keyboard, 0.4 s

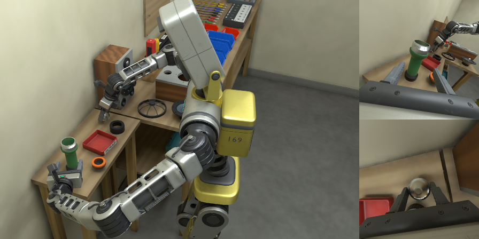R -306 1059 1350, -34 94 9, 31 2 95, 55. L -367 998 967, -9 17 98, 99 -8 11, 72. Base. Camera 1960, 3 62 78, 100 -4 0

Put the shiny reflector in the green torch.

R> d17 r43 s63 k11 e2 x4 L> d21 r58 s13 i11 e1 l11
